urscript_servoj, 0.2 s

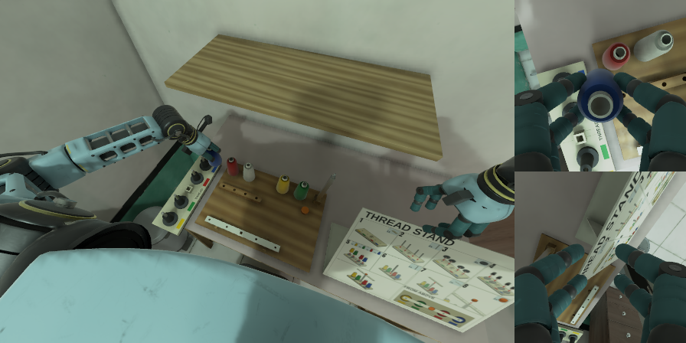R joints 79 82 -74 130 -88 95 23, 360 -300 335, -1 0 -100, -91 -41 1, 29, tips 19 -23 131, 19 23 131, -19 23 131, -19 -23 131. L joints 15 69 -31 114 -119 63 -76, 468 315 189, 35 -14 -93, -34 -94 1, 25, tips 19 20 130, 19 -21 131, -19 -20 131, -19 21 131. Torso joints 845. Base. Head 18 58. Camera 118 21 731, 50 16 -85, 31 -95 0
servoj([1.3815, 1.4364, -1.2939, 2.2694, -1.5318, 1.6601, 0.4078]) # right
rq_move(188) # right
set_thumb([0.019, -0.023, 0.131]) # right
set_index([0.019, 0.023, 0.131]) # right
set_middle([-0.019, 0.023, 0.131]) # right
set_ring([-0.019, -0.023, 0.131]) # right
servoj([0.2569, 1.2120, -0.5410, 1.9833, -2.0796, 1.1007, -1.3223]) # left
rq_move(198) # left
set_thumb([0.019, 0.020, 0.130]) # left
set_index([0.019, -0.021, 0.131]) # left
set_middle([-0.019, -0.020, 0.131]) # left
set_ring([-0.019, 0.021, 0.131]) # left
set_torso([0.845])
set_base([0.000, 0.000, 0.0000])
set_head([0.3131, 1.0111])

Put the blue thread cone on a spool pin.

servoj([1.3811, 1.4365, -1.2943, 2.2699, -1.5329, 1.6600, 0.4082]) # right
rq_move(187) # right
set_ring([-0.019, -0.022, 0.131]) # right
servoj([0.2424, 1.2053, -0.4850, 1.8210, -2.0897, 1.0881, -1.2448]) # left
rq_move(232) # left
set_thumb([0.018, 0.011, 0.127]) # left
set_index([0.019, -0.006, 0.125]) # left
set_middle([-0.019, -0.004, 0.125]) # left
set_ring([-0.019, 0.005, 0.126]) # left
set_head([0.3102, 1.0108])
